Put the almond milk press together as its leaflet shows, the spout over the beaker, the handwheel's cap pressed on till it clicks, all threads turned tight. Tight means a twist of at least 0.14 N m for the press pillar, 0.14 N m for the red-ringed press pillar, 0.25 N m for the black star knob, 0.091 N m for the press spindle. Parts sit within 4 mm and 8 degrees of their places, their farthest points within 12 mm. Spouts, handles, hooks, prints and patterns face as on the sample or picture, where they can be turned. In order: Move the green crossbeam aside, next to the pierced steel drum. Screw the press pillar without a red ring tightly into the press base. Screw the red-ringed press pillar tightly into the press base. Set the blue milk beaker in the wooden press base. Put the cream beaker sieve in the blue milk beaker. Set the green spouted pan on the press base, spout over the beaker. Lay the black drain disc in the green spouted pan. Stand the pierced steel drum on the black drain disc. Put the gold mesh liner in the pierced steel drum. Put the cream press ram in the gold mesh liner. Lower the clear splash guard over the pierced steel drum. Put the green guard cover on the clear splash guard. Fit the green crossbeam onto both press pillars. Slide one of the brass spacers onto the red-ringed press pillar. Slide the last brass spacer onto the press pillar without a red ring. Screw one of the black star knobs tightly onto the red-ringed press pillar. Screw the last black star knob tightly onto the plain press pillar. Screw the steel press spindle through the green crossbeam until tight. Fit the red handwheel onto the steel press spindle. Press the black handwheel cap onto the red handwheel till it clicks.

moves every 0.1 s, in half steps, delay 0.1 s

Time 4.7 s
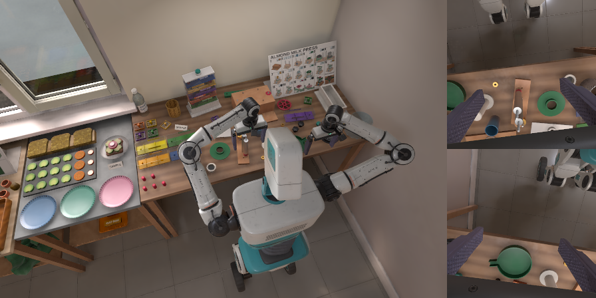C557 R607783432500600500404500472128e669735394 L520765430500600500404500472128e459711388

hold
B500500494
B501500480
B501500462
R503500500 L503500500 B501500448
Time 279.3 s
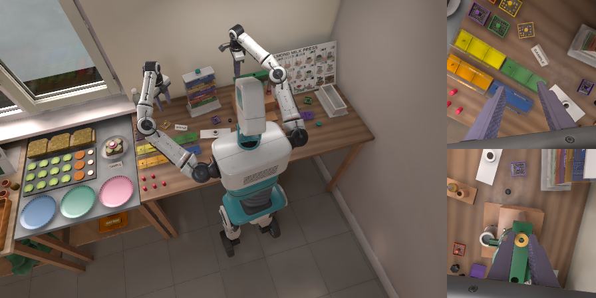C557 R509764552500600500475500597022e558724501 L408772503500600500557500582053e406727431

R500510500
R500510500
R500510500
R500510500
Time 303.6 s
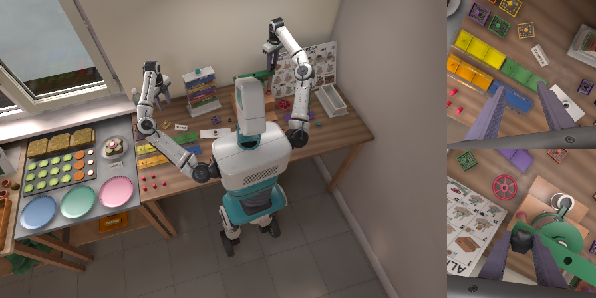C557 R561766566500600500420500440035e589720500 L408772503500600500557500582053e406727431

hold
hold
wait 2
R500500500500456500500
R500500500500412500500e500500500
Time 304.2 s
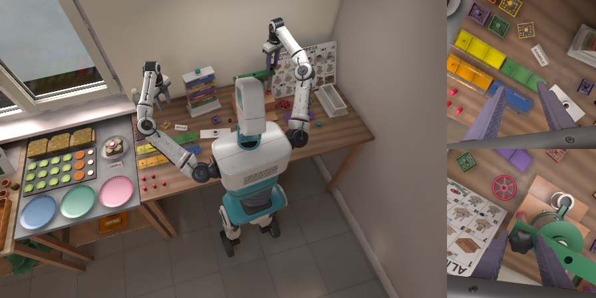C557 R561766566500600500420500440045e589719500 L408772503500600500557500582053e406727431

R500500500500398500500
R500498500500396500500
R500500500500396500500
R501502501500396500500
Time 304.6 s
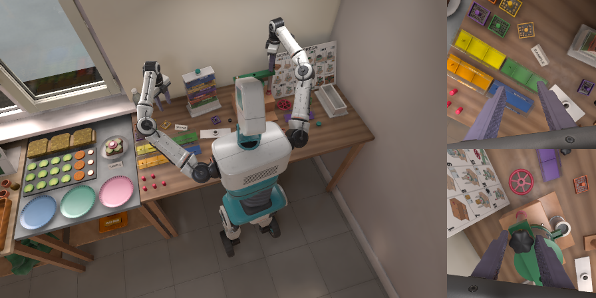C557 R561766566500600500478500402045e589720500 L408772503500600500557500582053e406727431

R500502500500396500500
R500500500500396500500
R500500500500396500500
R500500500500396500500
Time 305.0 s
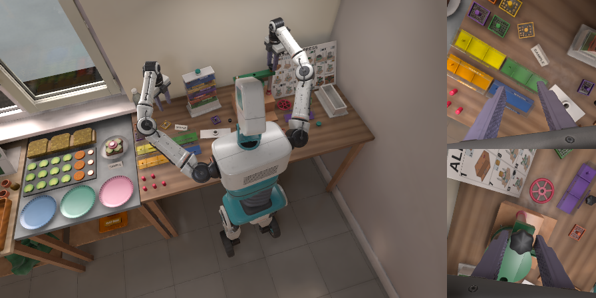C557 R561766566500600500554500416045e590722501 L408772503500600500557500582053e406727431

R500500500500396500500
R500500500500396500500e501500501
R500500500500396500500
R500498500500396500500
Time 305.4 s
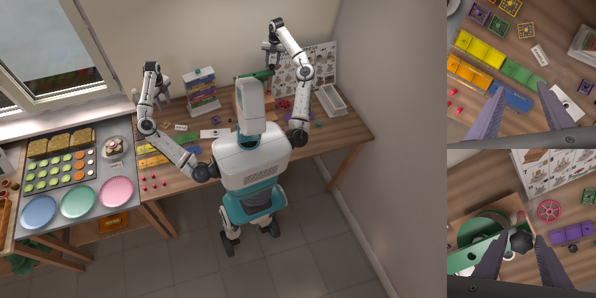C557 R561766566500600500598500479045e591723502 L408772503500600500557500582053e406727431

R500500500499396501500
R500500500499396501500
R500502500500396500500
R500500500501396501500
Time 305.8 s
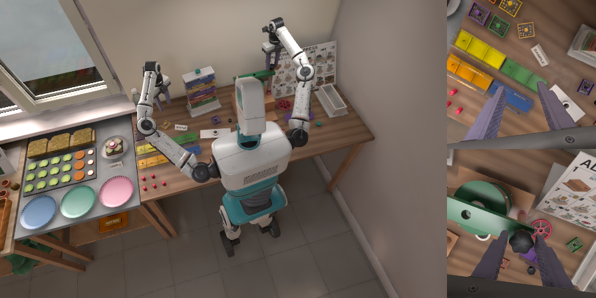C557 R561766566500600499584500554045e591724503 L408772503500600500557500582053e406727431

R500500500500396500500
R500500500500396500500
R499500501500396500500e499498499
R500500500500396500500
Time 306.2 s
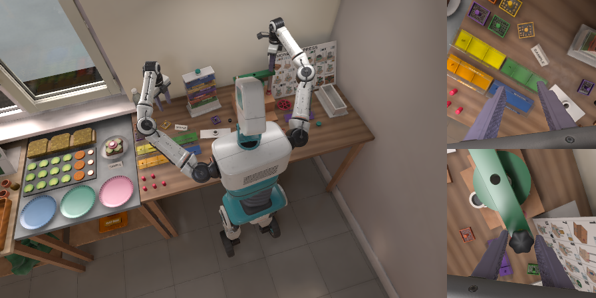C557 R561766566500600500521500598045e592726503 L408772503500600500557500582053e406727431

R500500500500396500500
R500502500500396500500
R500500500500396500500
R500498500500396500500
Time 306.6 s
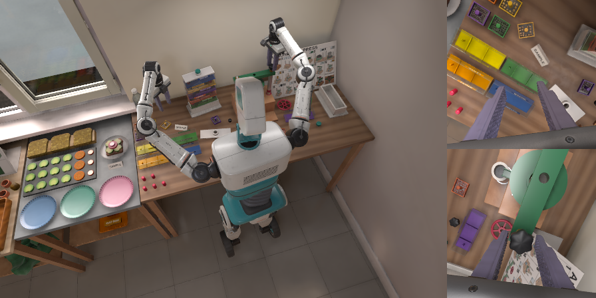C557 R561766566500600500445500584045e592726503 L408772503500600500557500582053e406726431

R500500500500396500500
R500500500500396500500
R500500500500396500500
R500500500500404500500
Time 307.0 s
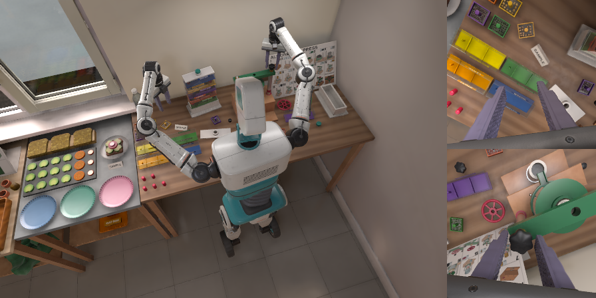C557 R561766566500600500402500520045e592727504 L408772503500600500557500582053e406726431

R500500500500440500500
R500500500500478500500
hold
R500500500500500500485
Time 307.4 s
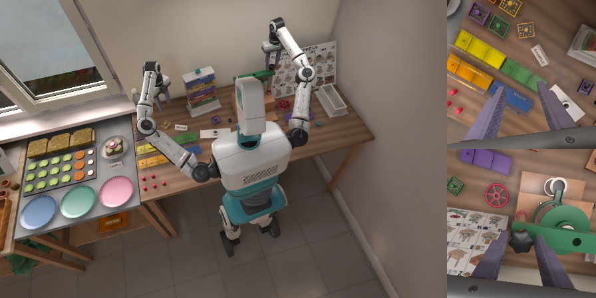C557 R561766566500600500404500474045e592728504 L408772503500600500557500582053e406726431

hold
hold
hold
hold
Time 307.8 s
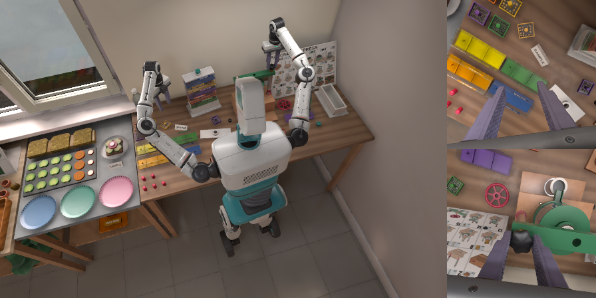C557 R561766566500600500404499473035e592728504 L408772503500600500557500582053e406726431

hold
R500500500500544500493e497492497
R500500500499588499504
R500500500499604499500
R500500500500604500500
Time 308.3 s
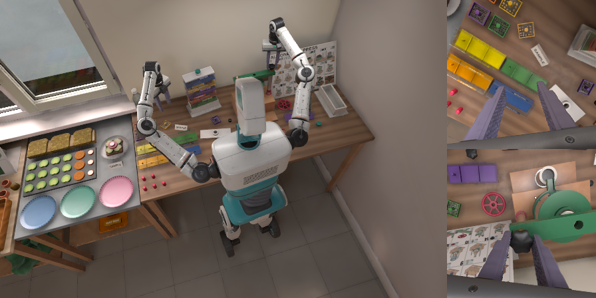C557 R561766566500600500401500515035e591727504 L408772503500600500557500582053e406727431

R500500500499604499500
R500500500499604499500
R500500500499604499500
R500500500499604499500
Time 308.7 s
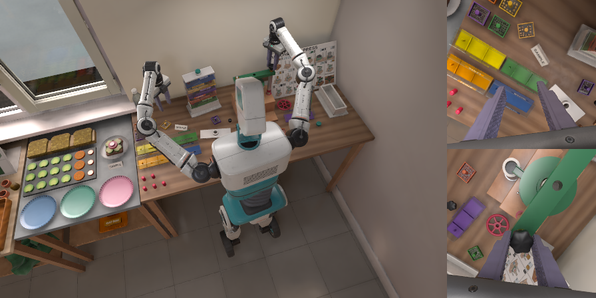C557 R561766566500600500441500581035e592727504 L408771503500600500557500582053e406727431

R500500500499604499500e496492496
R500500500499604499500
R500500500499604499500
R500500500500604500500
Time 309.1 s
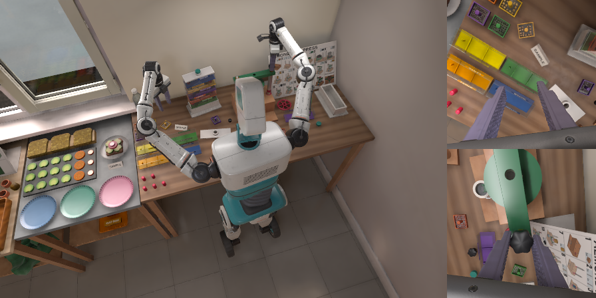C557 R561766566500600500516500599035e592725503 L408771503500600500557500582053e406726431

R500500500499604501500
R500500500499604501500
R500500500499604501500e494490497
R500500500499604501500
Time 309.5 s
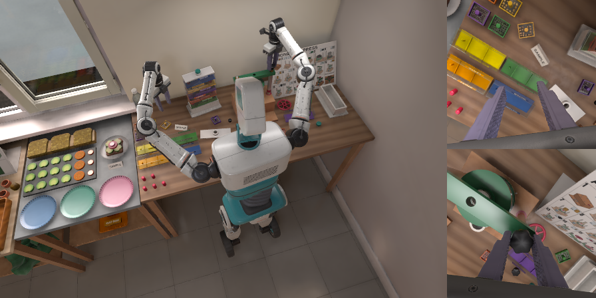C557 R561766566500600500581500559035e592725503 L408772503500600500557500582053e406727431

R500500500499604501500
R500500500499604501500
R500500500500604500500
R500500500500604500500
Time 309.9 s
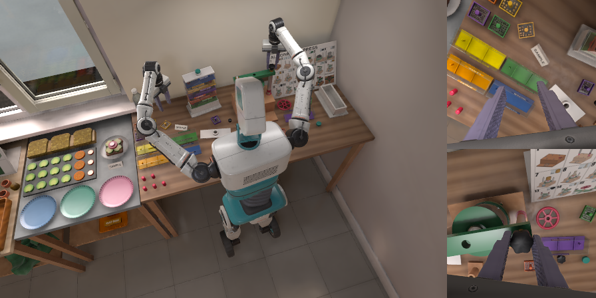C557 R561766566501600500599499484035e591723502 L408772503500600500557500582053e406727431

R500500500500604500500
R500500500500604500500
R500500500500604500500
R500500500500604500500e497490494
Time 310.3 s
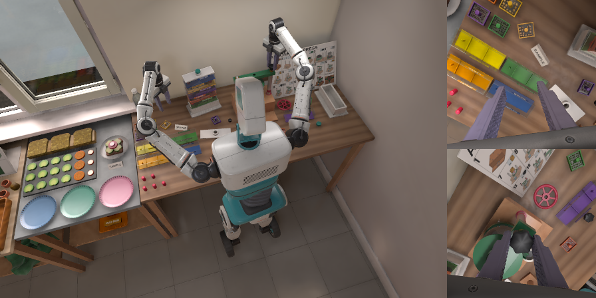C557 R561766566500600500558499419035e591722501 L408772503500600500557500582053e406727431

R500500500500604500500
R500500500500604500500
R500500500500604500500
R500500500500604500500
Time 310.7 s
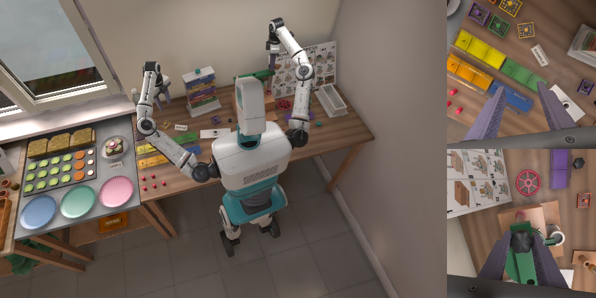C557 R561766566500600499484499401035e590721501 L408772503500600500557500582053e406726431

R500500500500604500500
R500500500500596500510
R500500500500560500500
hold
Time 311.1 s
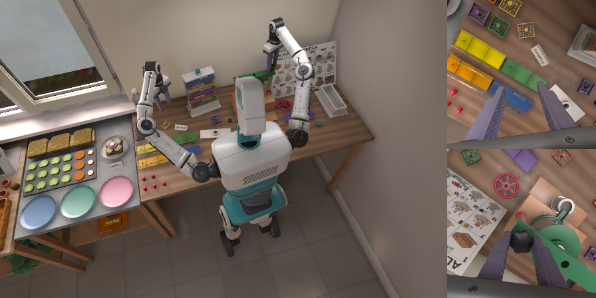C557 R561766566500600499423499437035e590720500 L408772503500600500557500582053e406726431

hold
hold
hold
R500500500500456500500e497496497
R500500500500414500500
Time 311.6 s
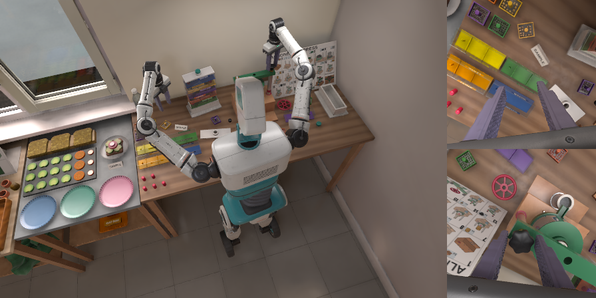C557 R561766566500600499423499436045e590720500 L408772503500600500557500582053e406726431

R500500500501398499500
R500500500500396500500
R500500500500396500500
R501502501500396500500
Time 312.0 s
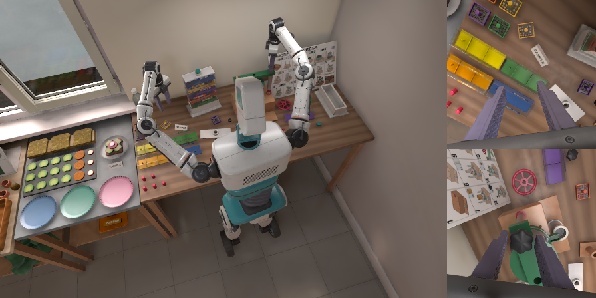C557 R561766566500600499489499401045e590720500 L408772503500600500557500582053e406726431

R500500500500396500500
R500500500500396500500
R500500500500396500500
R500500500500396500500
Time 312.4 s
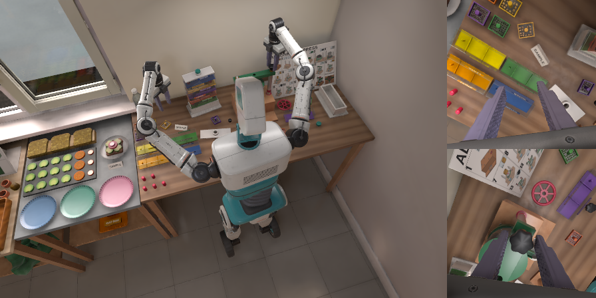C557 R561766566500600500563500422045e591722501 L408772503500600500557500582053e406726431

R500500500500396500500
R500500500500396500500
R500500500500396500500e501500499
R500500500500396500500
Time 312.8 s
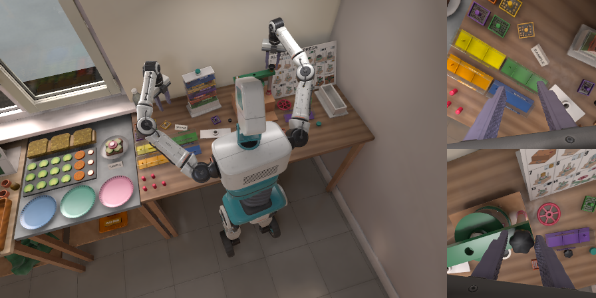C557 R561766566500600500600500499045e591723502 L408772503500600500557500582053e406726431

R500500500500396500500
R500500500499396501500
R500500500499396501500
R500500500500396500500
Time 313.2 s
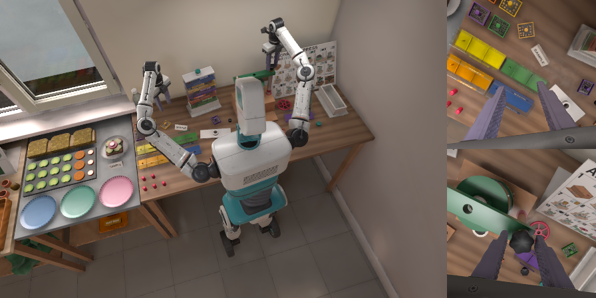C557 R561766566500600499578500563045e591724503 L408772503500600500557500582053e406726431

R500500500500396500500
R500500500500396500500
R500500500500396500500
R500500500500396500500
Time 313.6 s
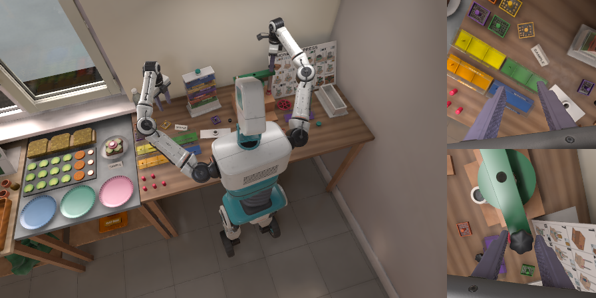C557 R561766566500600500510500600045e592726503 L408772503500600500557500582053e406726431

R500500500500396500500e500500500
R500500500500396500500
R500500500500396500500
R500500500500396500500
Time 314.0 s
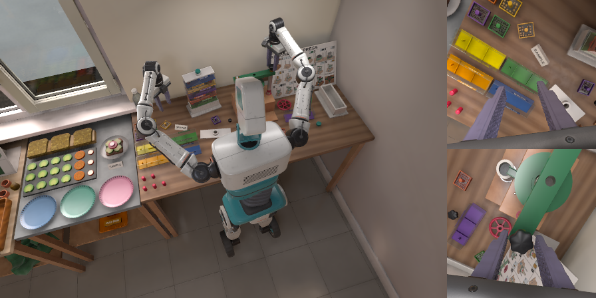C557 R561766566500600500436500577045e592726503 L408772503500600500557500582053e406727431

R500500500500396500500
R500500500500396500500
R500502500500396500500
R500502500499404499500
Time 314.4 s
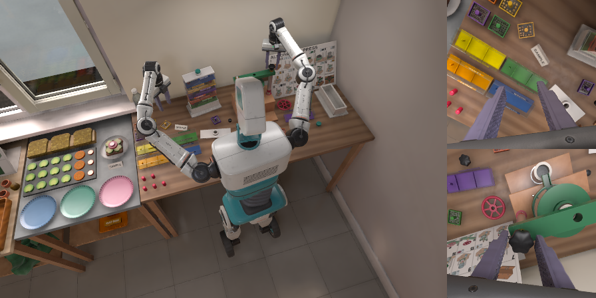C557 R561766566500600500400500509045e592728504 L408772503500600500557500582053e406727431

R500500500499440499500
hold
hold
R500500500500500500485
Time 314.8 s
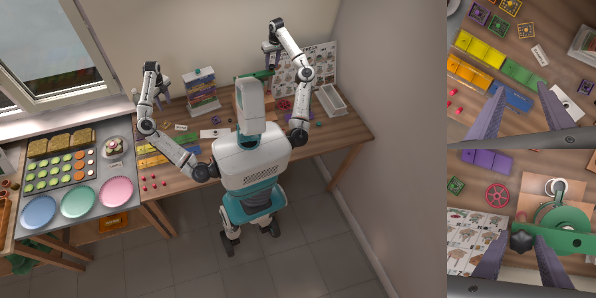C557 R561766566500600500404500473045e592728504 L408772503500600500557500582053e406727431

hold
hold
hold
hold
R500500500500500500493
R500500500500500500504
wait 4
R500500500500544500500e502492496
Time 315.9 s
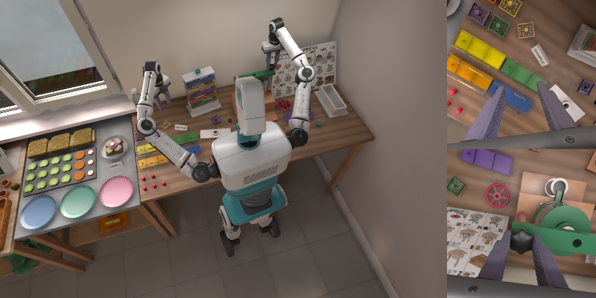C557 R561766566500600500404500473035e592728504 L408772503500600500557500582053e406727431

R500500500500588500500
R500500500500604500500
R500500500500604500500
R500500500500604500500
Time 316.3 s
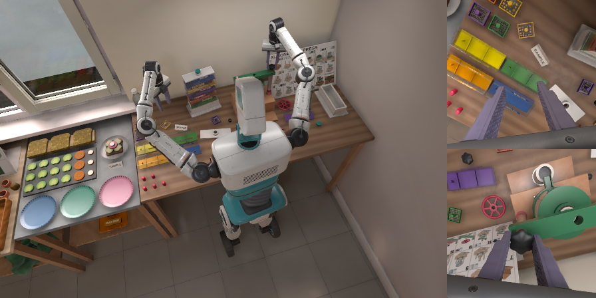C557 R561766566500600499403500525035e592727504 L408772503500600500557500582053e406726431

R500500500500604500500
R500500500500604500500
R500500500500604500500e499492496
R500500500500604500500
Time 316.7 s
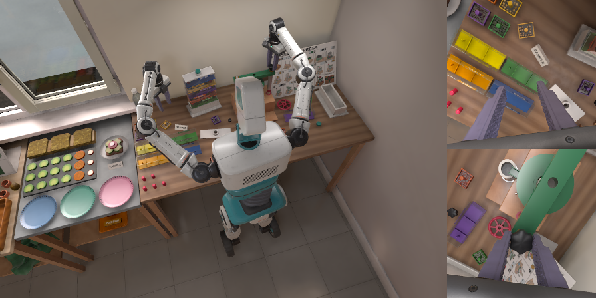C557 R561766566500600500449500586035e592727504 L408772503500600500557500582053e406726431

R500500500500604500500
R500500500500604500500
R500500500499604499500
R500500500499604499500
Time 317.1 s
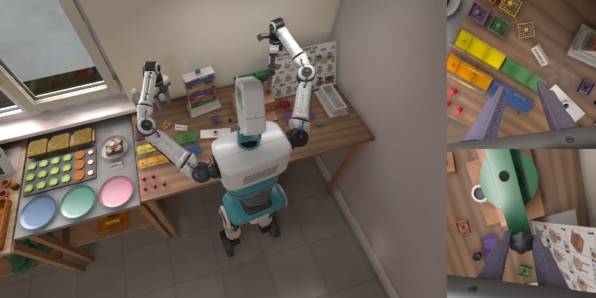C557 R561766566500600500534500594035e592725503 L408772503500600500557500582053e406727431

R500500500500604500500
R500500500500604500500e496490496
R500500500499604499500
R500500500499604499500
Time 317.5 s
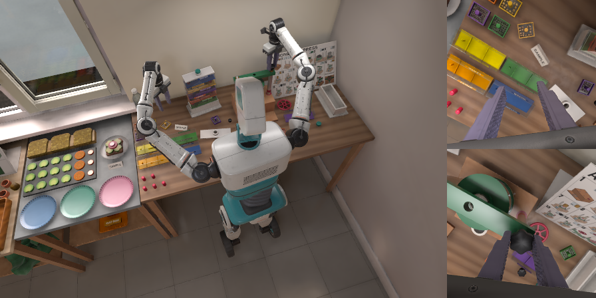C557 R561766566500600500586500551035e592724502 L408772503500600500557500582053e406727431

R500500500500604500500
R500500500500604500500
R500500500500604500500
R500500500500604500500
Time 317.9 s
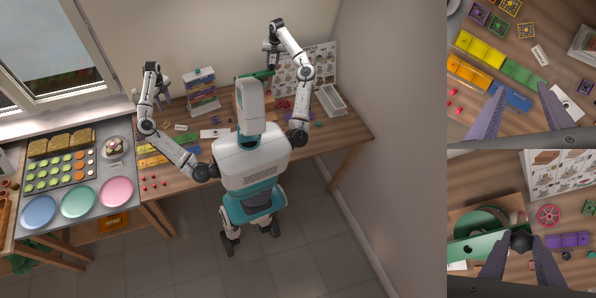C557 R561767566500600500597500475035e591723502 L408772503500600500557500582053e406727431

R500500500500604500500e494490497
R500500500500604500500
R500500500500604500500
R500500500500604500500
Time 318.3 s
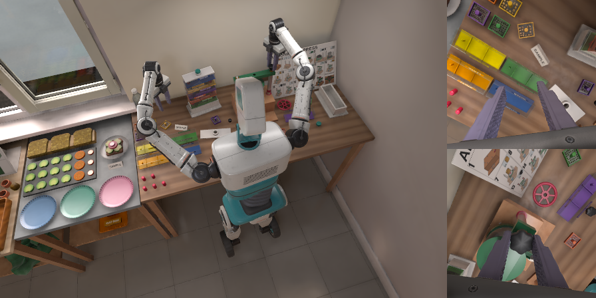C557 R561767566500600500551500414035e591722501 L408772503500600500557500582053e406727431

R500500500500604500500
R500500500500604500500
R500500500500604500500
R500500500500604500500e493488495
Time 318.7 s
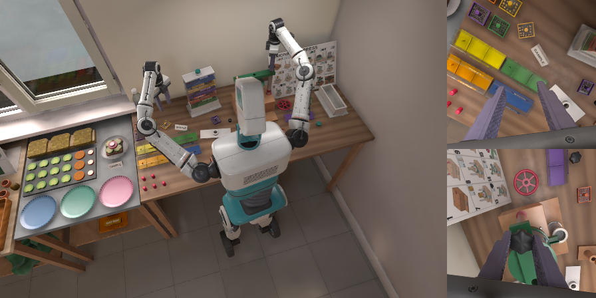C557 R561767566500600500475500403035e590721500 L408772503500600500557500582053e406727431

R500500500500596500510
R500500500500560500500
hold
hold
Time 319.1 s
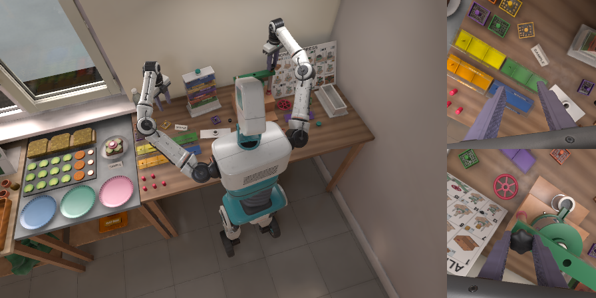C557 R561767566500600500421500438044e589719500 L408772503500600500557500582053e406727431

R500500500500500500500
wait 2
R500500500500456500500
R500500500500412500500
R500500500500398500500
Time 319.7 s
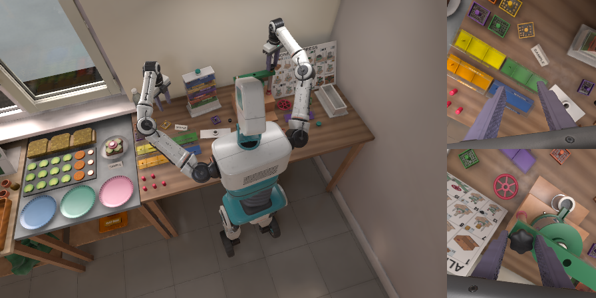C557 R561767566500600500429500430045e589719500 L408772503500600500557500582053e406727431

R500500500500396500500
R501500499500396500500
R500500500500396500500
R500500500500396500500
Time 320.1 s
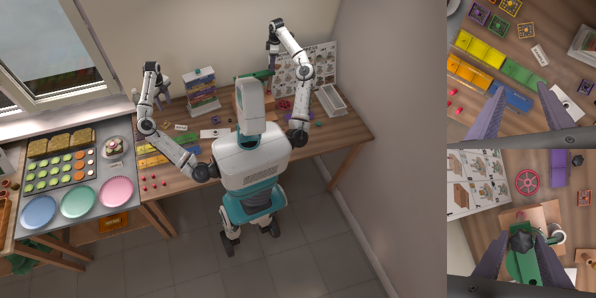C557 R561767566500600500499500400045e591721501 L408772503500600500557500582053e406727431

R500500500500396500500
R500500500500396500500
R501502501500398500500e500500500
R500500500500398500500
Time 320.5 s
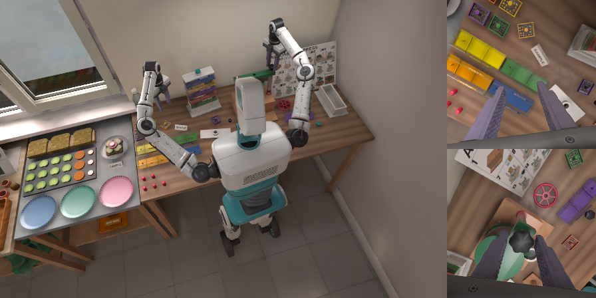C557 R561767566500600500570500429045e591723502 L408772503500600500557500582053e406727431

R500498500500396500500
R500500500500396500500
R500500500500396500500
R500500500500396500500
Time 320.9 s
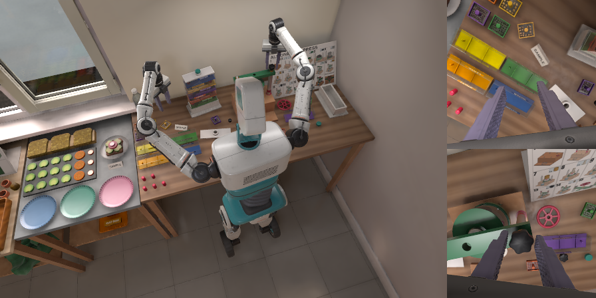C557 R561767566500600500600500509045e591724502 L408772503500600500557500582053e406727431

R500502500500396500500
R500502500500396500500
R500500500499396501500
R500498500499396501500
